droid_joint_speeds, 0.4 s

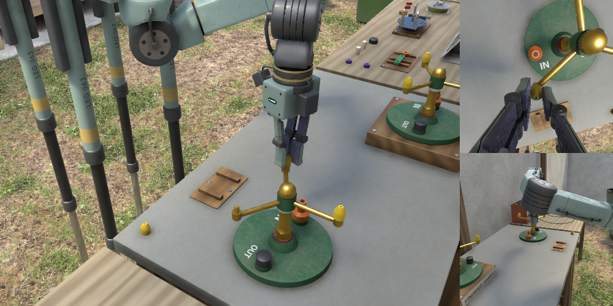R joints -52 107 77 115 -110 -91 -55, 649 -74 141, 3 -4 -100, -19 -98 3, 16. Torso joints 618. Base. Camera 993 -635 612, -53 62 -58, 76 65 0

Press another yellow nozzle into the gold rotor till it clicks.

[0.00, 0.00, -0.02, 0.00, -0.01, -0.02, -0.01, 1.00, 0.000, 0.000, 0.000, 0.000]
